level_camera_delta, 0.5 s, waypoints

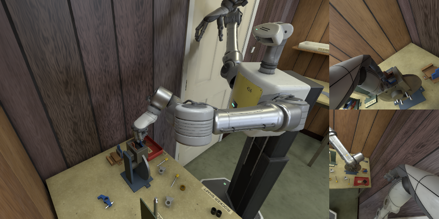R 237 163 947, 0 100 0, -99 0 -10, 104, tips 9 -10 133, 25 112 135, 7 113 135, -11 113 131. L -98 568 625, -4 100 -4, 71 6 70, 0, tips 17 -44 134, 18 -58 135, 7 -49 68, -11 -46 60. Base. Camera 817, 2 53 85, 100 -3 0

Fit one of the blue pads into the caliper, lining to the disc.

R500500500 L500497500500500500501t500502499i500498500m500500500r500501501 B500500500
